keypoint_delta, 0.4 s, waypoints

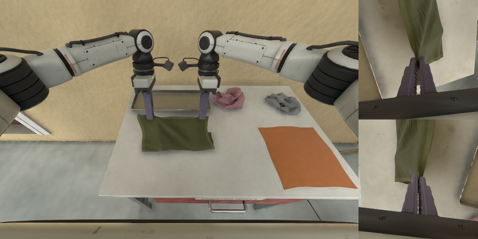R 93 428 356, -1 95 -31, 1 31 95, 4. L -116 424 354, 0 95 -31, 0 -31 -95, 7. Base. Head 0 52. Camera 1331, 0 79 62, 100 0 0

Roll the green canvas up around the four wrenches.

R501509509499502504498499496 L500510510500499499500500499 B501500500 E500501
